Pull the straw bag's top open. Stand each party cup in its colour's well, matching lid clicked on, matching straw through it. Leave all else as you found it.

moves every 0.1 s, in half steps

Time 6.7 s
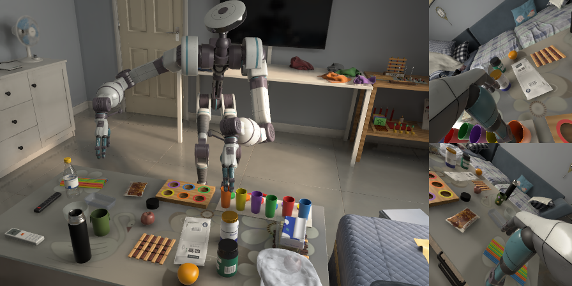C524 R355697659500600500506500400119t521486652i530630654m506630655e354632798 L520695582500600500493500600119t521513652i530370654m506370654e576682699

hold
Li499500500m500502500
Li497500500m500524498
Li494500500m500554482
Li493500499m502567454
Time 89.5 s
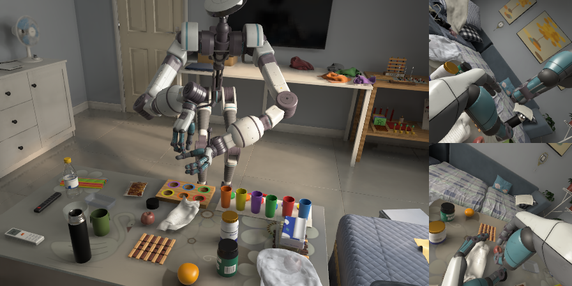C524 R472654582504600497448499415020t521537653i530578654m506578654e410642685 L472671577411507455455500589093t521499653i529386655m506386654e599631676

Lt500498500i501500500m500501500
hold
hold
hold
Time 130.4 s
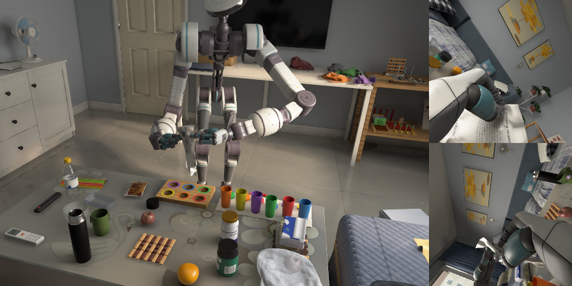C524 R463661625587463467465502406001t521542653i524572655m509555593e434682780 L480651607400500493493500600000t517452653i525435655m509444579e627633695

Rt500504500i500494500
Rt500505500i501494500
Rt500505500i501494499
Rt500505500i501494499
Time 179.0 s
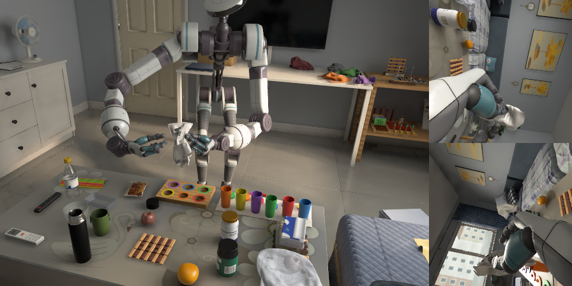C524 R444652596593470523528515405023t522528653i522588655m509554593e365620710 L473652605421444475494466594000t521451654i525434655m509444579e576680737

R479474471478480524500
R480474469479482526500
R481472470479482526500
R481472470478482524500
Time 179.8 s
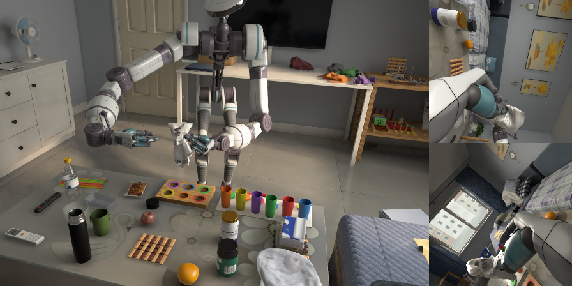C524 R436643585586512549549501413023t522528653i522588655m509554593e374607689 L473652605421444475494466594000t521451654i525434655m509444579e576680737

R492486486491490512500
R496492492495494507500
R499496497497498503500
hold
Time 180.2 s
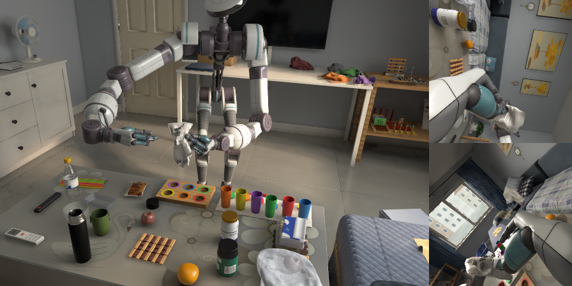C524 R435642584584517552552500415023t522528653i522588655m509554593e376605685 L473652605421444475494466594000t521451654i525434655m509444579e576680737

hold
hold
R506498502499498504500t500501500 L500500500500502500500
R512494507497498507500t500505499i500496499m500500499 L500500500500506500500
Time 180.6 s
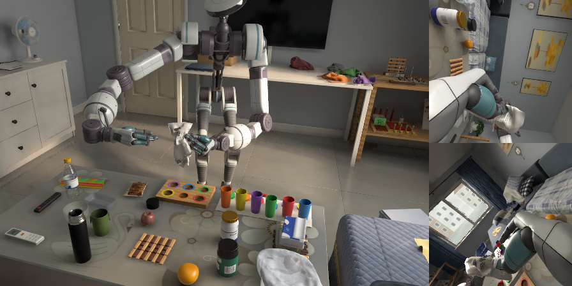C524 R435641584583519552553500415022t522528653i522588655m509554593e376604685 L473651605421444476495466594000t521451654i525434655m509444579e577680737

R521486512494498515500t500502500i500499500m499500500 L501500498498510499500
R527480519492496521500t500503500i500498500 L501500498498514499500
R535472521490494526500t501507499i501494499m500500498 L501498498500520500500
R540470524489492530500t501513497i502487497m501500496 L501500498500522500500
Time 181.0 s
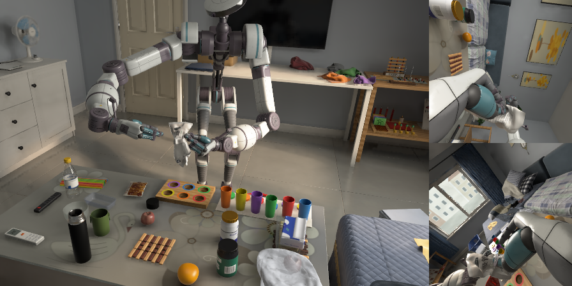C524 R442637588577535553556504417014t522534652i523583654m508554591e370598689 L473651605419444485506466594000t521451654i525434655m509444579e586675728

R543470527488492532500t500499500i500501500m500500501 L501502496501522498500
R543470527488494532500t499493501 L501502496501522498500
R541474526487494529500 L501500496499524497500e550450435
R540478525488494526500i499503501 L500500496499524497500
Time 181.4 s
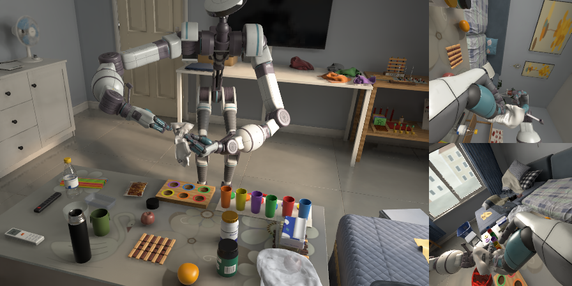C524 R450633594564556553558510419019t521531653i523586654m508554593e365588691 L473651605417444499521466592000t520451654i525434656m509444579e598666715

R538490525492496521500 L499500497501522498500e540442432
R532500523494496515500 L501502496500522500500
R526508521497498507500e495484502 L500502496498520499500e528440436
R520512516e494486504 L500502496499518497500
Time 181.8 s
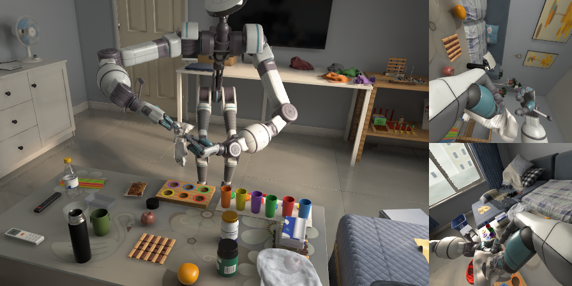C524 R457633599557563552559513420020t521530653i522587655m508554593e363583692 L473652604418444511534467588000t514448653i526437655m509444579e604654701

R511512511e497496503 L499500497501512498500
R506508507500500500500 L500498500501508498500e510470474
R502506505 Le507478481
hold
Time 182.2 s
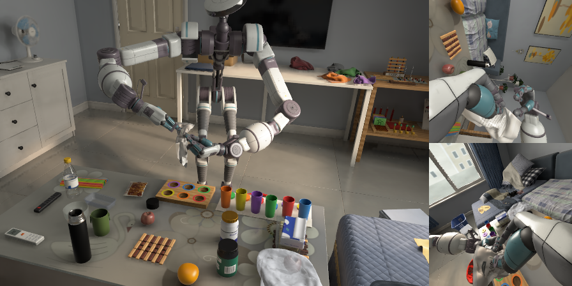C524 R458635600557563552559513420020t521530653i522587655m508554593e362582693 L473651604418444515539466586000t514448653i526437655m509444579e607648695

L500504500
R501498498
hold
hold
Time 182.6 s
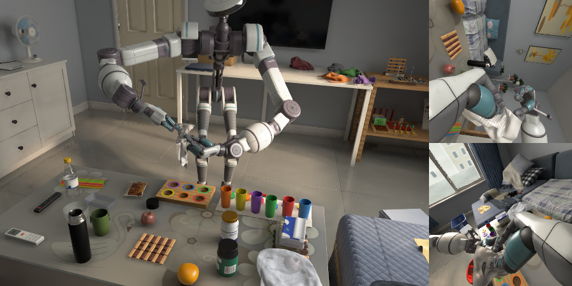C524 R458635600557563552559513420020t521530653i522587655m508554593e363582693 L473651604418444515538466586000t514448653i526437655m509444579e607648695

R499502504493502497500t500501500i500498500
R498502510485504494500t501506499i501494499m500500498
R496504516478506492500t500501500i500498500m501500500
R497504518470506489500t500506499i500494499m500500498
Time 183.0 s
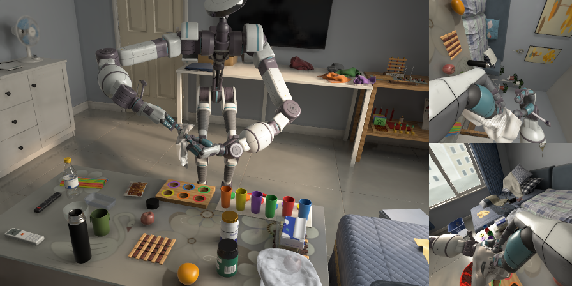C524 R458636601562567542557500418015t522533652i523583655m509554592e359583698 L473651604418444515538466586000t514448653i526437655m509444579e607648695

R497506520467508486500t500498501i500501501m500500501
R499506521467508486500
R499506521467508486500t500497501i500503500
R499506521467508486500
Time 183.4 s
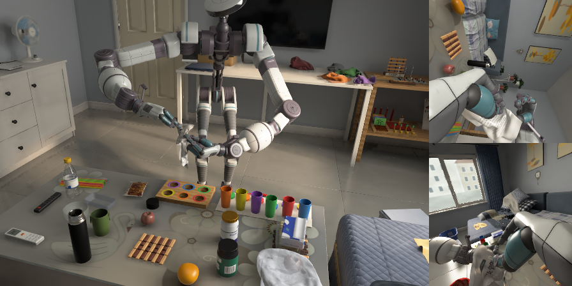C524 R458637605570568521551473418016t522532653i523584655m509554593e353587709 L473651604418445515538466586000t514448653i526437655m509444579e607648695

R497508520469508486500
R497508520469508486500
R499510519468508484500
R499510519469506486500
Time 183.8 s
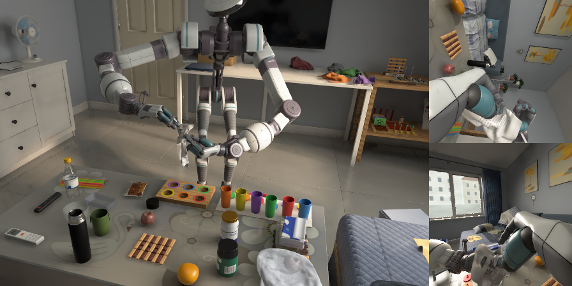C524 R458638608577564501542450424017t522532653i523584654m509554593e350593720 L473651604418445515538466586000t514448653i526437655m509444579e607647695

R502514518476506489500e496532533
R507516515484504492500e498524523
R514520514491502495500
R515522510
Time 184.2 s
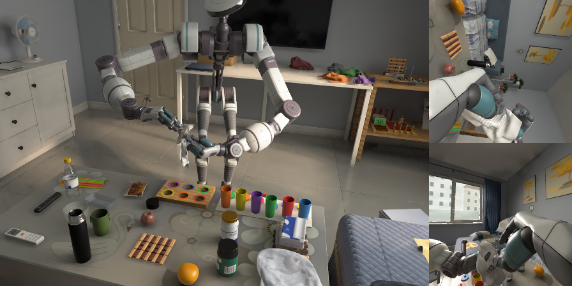C524 R460642611580560492538440429017t522532653i523584654m509554593e349599725 L473651604418444515538466586000t514448653i526437655m509444579e607648695

R515518506
R515512501
R512508496
R512504492
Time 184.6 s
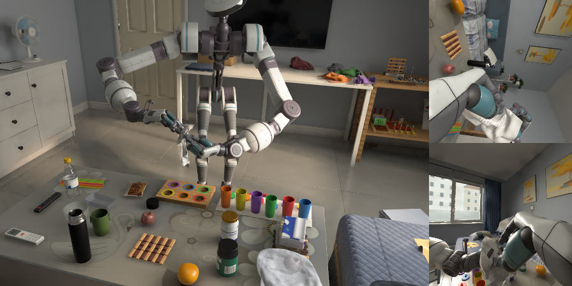C524 R462644611580560493538440429017t522532653i523584654m509554593e350602724 L473651604418444515538466586000t514448653i526437655m509444579e607648695

R509502493
R507502494
hold
hold
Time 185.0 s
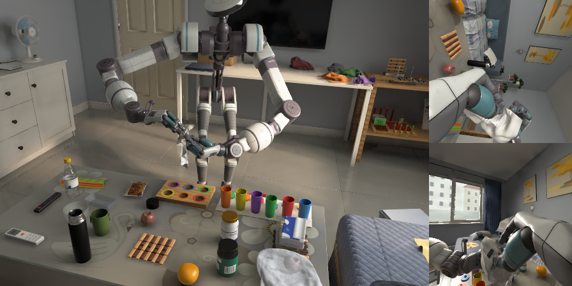C524 R464644610580560493538440429017t522532653i523584654m509554593e351602723 L473651604418444515538466586000t514448653i526437655m509444579e607648695

hold
hold
R497500503
R493498506
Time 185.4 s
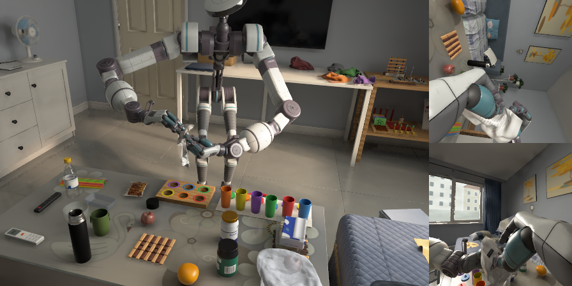C524 R463644610580560493538441429017t522532653i523584654m509554593e351602723 L473652604418444515538466586000t514448653i526437655m509444579e607648695

R490500509
R491502512
R496508511
R502510507
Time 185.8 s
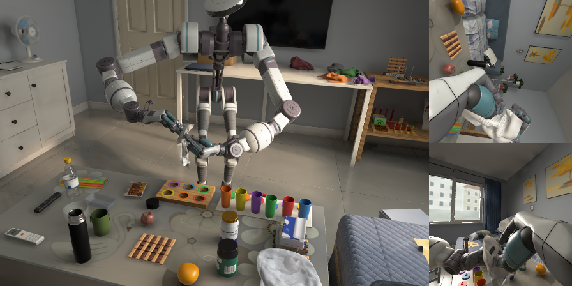C524 R462645613580560492538441429017t522532653i523584654m509554593e350602725 L473651604418444515538466586000t514448653i526437655m509444579e607648695

R506510502
R510504495
R510500491
R510496491
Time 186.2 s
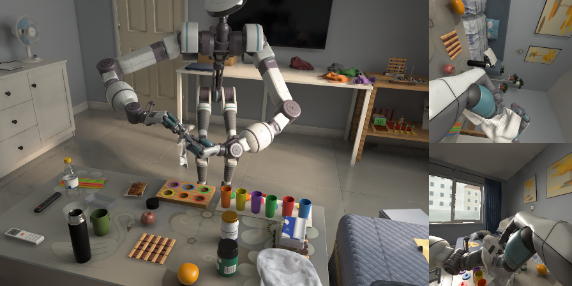C524 R464646612580559493538441429017t522532653i523584654m509554593e351603724 L473651604418444515538466586000t514448653i526437655m509444579e607648695

R507498492
R507498494
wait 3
Rt500502500
Rt500505500i500497500
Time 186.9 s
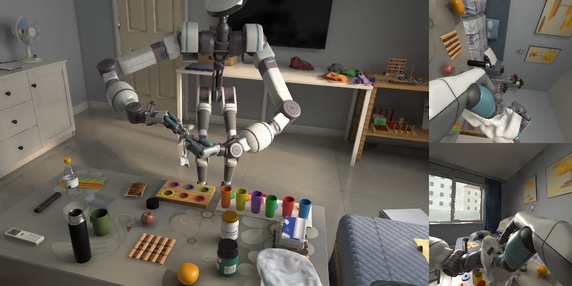C524 R465646611580560493538441429017t522532653i523584654m509554593e351603723 L473651604418444515538466586000t514448653i526437655m509444579e607648695

R502502501t500506500
Rt500505500i500497500
Rt500505500i500496500
Rt500504500
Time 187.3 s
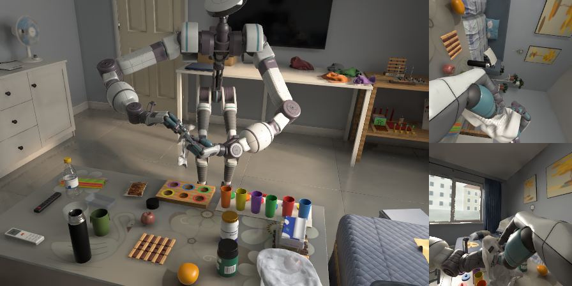C524 R465646611580560493538441429009t522538653i523581655m509554593e352603723 L473651604418444515538466586000t514448653i526437655m509444579e607648695

Rt499504500i500496500
Rt499505500i500496500
Rt500505500
Rt500505500i500496500
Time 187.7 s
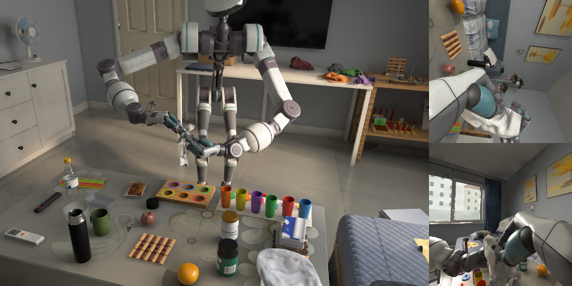C524 R465646611580560493538441429001t521544653i524576655m508554593e352603723 L473651604418444515538466586000t514448653i526437655m509444579e607648695

Rt500505500i500496501
Rt500505500i500496500
Rt500505500i501495500
Rt500505500i501493500
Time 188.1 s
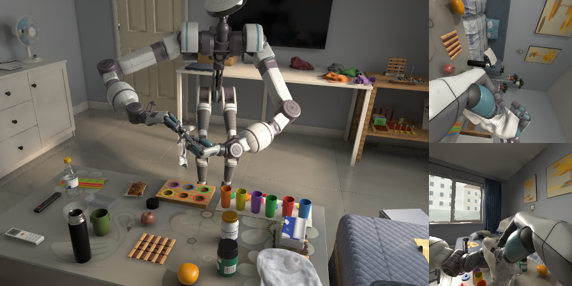C524 R465646611580560493538441429000t521549654i524572655m508554593e352603723 L473651604418444515538466586000t514448653i526437655m509444579e607648695

Rt500505500
Rt500505499i501493499
Ri501493498
Rt501516494i503481494m500500498
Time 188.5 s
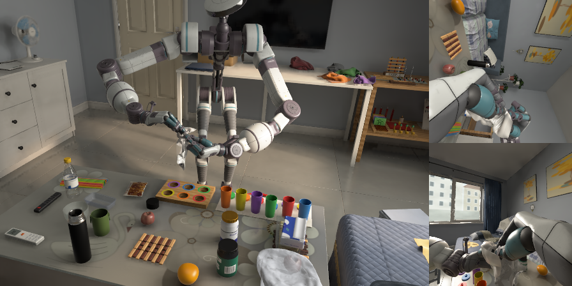C524 R465646611580560493538441429000t521551654i524569656m508554593e352603723 L473651604418444515538466586000t514448653i526437655m509444579e607648695

Rt503528488i505470487m500499496
Rt504536483i507462482
Rm500500496
Rm500500496
